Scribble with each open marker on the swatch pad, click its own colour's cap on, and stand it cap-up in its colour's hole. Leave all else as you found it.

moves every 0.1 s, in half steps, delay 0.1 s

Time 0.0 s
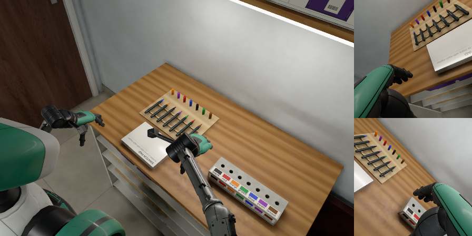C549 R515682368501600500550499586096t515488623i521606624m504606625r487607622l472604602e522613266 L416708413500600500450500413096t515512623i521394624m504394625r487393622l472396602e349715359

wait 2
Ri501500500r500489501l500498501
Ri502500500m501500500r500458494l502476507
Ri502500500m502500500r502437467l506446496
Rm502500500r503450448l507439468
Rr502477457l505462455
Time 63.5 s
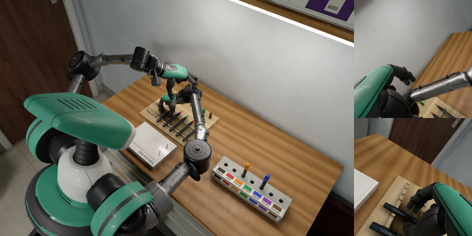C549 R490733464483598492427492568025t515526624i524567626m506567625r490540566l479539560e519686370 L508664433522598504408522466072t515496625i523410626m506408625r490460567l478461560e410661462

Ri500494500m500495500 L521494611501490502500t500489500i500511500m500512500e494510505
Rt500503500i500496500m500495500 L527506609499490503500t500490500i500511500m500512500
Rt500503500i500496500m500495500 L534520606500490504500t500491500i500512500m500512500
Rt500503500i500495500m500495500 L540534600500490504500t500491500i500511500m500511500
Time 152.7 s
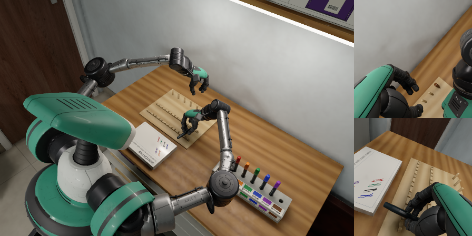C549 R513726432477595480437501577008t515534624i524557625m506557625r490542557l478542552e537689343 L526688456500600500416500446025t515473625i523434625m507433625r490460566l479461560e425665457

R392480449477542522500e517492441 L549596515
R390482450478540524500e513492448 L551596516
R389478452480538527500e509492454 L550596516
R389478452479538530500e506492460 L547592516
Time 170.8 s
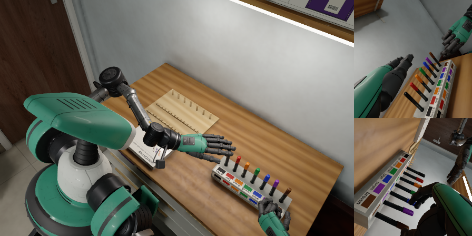C549 R586706333560526576421500562048t515515625i524578626m506579625r490540566l479539559e502706255 L529694373547588499412547503030t555396574i526356597m505346602r482355597l460377585e440670448

R484474481
hold
R500496500
hold
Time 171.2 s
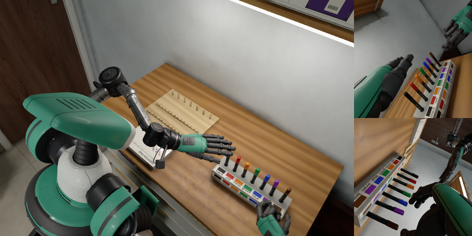C549 R583702330560527576421500562050t515514625i524579626m506579625r490540566l479539559e499707254 L529694373547588499412547503030t555396574i526356597m505346602r482355597l460377585e440670448

hold
hold
hold
hold
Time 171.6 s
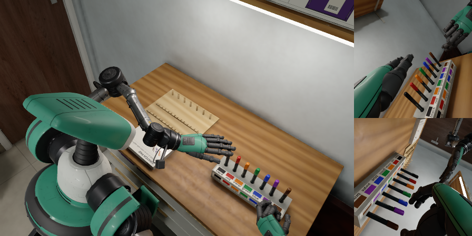C549 R583702330559526576421500562050t515514625i524579626m506579625r490540566l479539559e499707254 L529694373547588499412548503030t555396574i526356597m505346602r482355597l460377585e440670448

hold
hold
hold
hold
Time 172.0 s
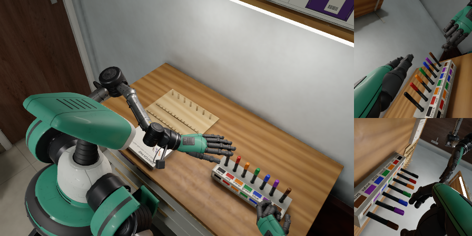C549 R583702330559526576421500562050t515514625i524579626m506579625r490540566l479539559e499707254 L529694373547588499412547503030t555396574i526356597m505346602r482355597l460377585e440670448

done
